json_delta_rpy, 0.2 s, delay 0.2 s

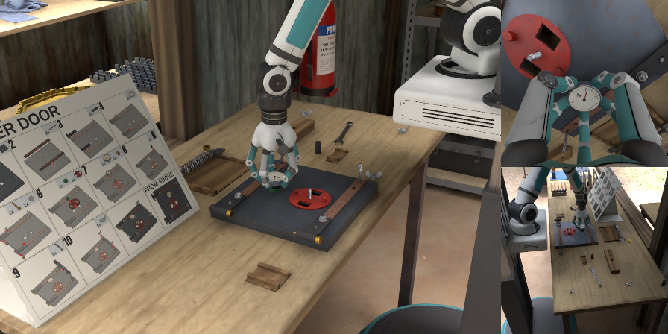R 407 318 61, 1 0 -100, 98 -22 1, 47, tips 0 -31 146, 30 -10 146, 18 26 146, -19 25 146, -30 -10 146. Base. Camera -212 1397 704, 48 -76 -44, -85 -52 -3

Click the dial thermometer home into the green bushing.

{"arm": {"position": {"x": 0.2, "y": 0.0, "z": -3.1}, "grip": 0.20}}
